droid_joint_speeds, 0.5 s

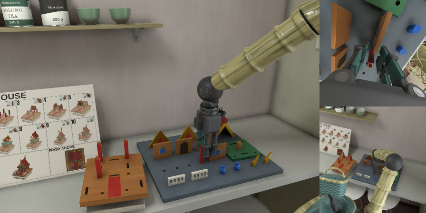R joints 149 10 27 109 -29 -49 125, 675 -62 71, 0 0 -100, -100 -8 0, 30. Torso joints 534. Camera -17 289 535, 90 -23 -36, -25 -97 -2

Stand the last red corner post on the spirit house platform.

[-0.01, -0.01, -0.01, 0.00, 0.00, 0.01, 0.00, 1.00, 0.000]
